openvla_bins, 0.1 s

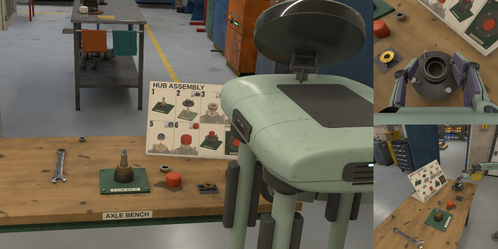R 210 137 1855, -65 38 66, 61 -26 75, 71. Base. Camera 864, 5 -93 -37

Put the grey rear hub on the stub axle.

128 132 130 128 128 128 151 128 128 128
